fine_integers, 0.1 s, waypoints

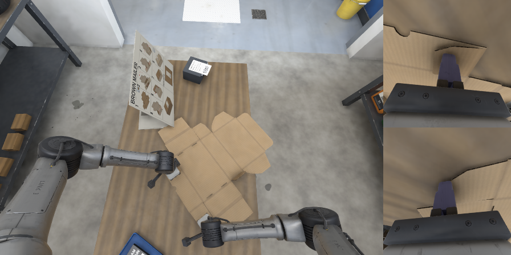R 111 -73 815, -1 0 -100, 78 63 0, 0. L 333 103 823, -3 -7 -100, 77 63 -7, 0. Base. Head 3 68. Camera 217 3 1669, 38 2 -93, 6 -100 0
11111,-7269,81539,-13528,-28302,39,0,33317,10304,82279,13475,28328,-1150,0,0,0,0,580,11833

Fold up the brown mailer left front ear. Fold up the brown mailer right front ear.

11801,-6791,83035,-13670,-28605,-1222,35,33184,10331,81485,13454,28276,-1269,28,8,8,3,579,11831
